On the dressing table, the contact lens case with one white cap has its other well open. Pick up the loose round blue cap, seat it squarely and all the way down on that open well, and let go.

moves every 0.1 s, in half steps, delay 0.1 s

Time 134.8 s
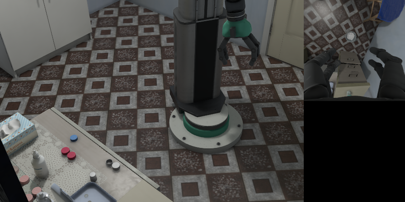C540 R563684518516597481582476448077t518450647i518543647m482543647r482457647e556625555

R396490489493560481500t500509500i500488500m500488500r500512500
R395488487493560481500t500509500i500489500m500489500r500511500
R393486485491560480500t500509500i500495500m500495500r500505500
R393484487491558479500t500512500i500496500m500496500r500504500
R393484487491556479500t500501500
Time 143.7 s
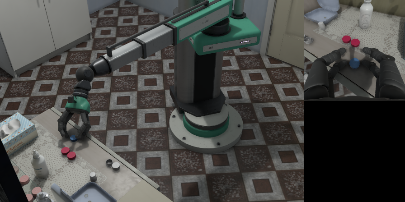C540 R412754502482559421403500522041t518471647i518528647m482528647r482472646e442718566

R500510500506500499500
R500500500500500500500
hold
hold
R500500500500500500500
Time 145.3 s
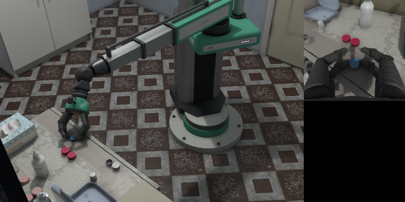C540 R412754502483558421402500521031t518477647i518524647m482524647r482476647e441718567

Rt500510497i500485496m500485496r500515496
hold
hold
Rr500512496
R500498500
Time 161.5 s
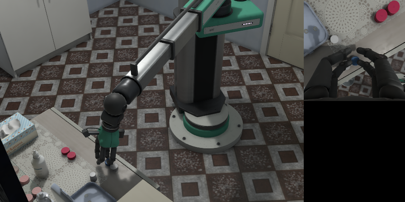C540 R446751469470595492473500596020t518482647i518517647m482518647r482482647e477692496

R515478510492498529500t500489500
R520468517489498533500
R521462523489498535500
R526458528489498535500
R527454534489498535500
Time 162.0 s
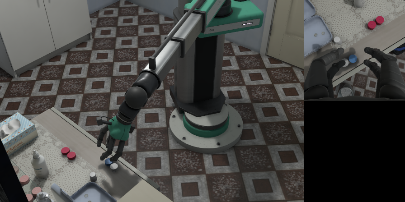C540 R450743473445582483471500596049t518467647i518533647m482533647r482467647e496692508

R529454536491498533500
R527456536492498529500
R522466527493498521500
R517476521496500514500
R508486511499500508500
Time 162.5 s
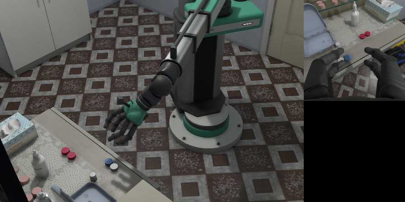C540 R456731482426563476470500595049t518467647i518533647m482533647r482467647e511692520

hold
hold
hold
hold
hold
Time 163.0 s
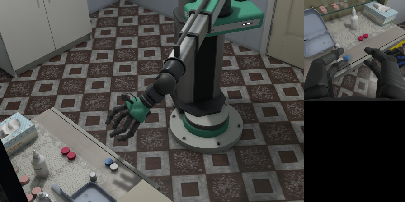C540 R457730483425561476470500595049t518467647i518533647m482533647r482467647e512692521

hold
hold
hold
hold
hold
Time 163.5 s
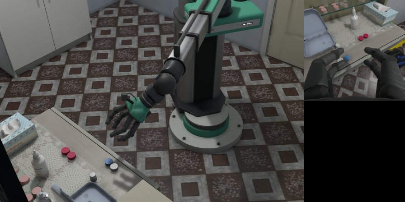C540 R457730483425561476470500595049t518467647i518533647m482533647r482467647e512692521

done
